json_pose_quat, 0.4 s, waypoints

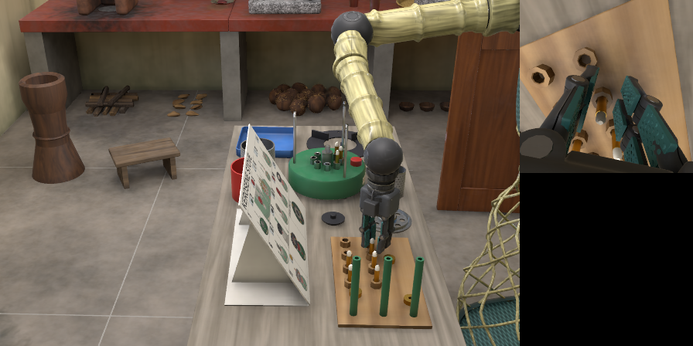R 647 162 53, 0 -1 -100, -64 77 -1, 30. Camera 1159 1412 943, -16 -87 -47, -98 19 -2
{"arm": {"position": [0.647, 0.162, 0.053], "rotation": [0.000, 0.340, -0.941, 0.003], "gripper": 0.030}}

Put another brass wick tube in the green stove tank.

{"arm": {"position": [0.648, 0.162, 0.053], "gripper": 0.000}}
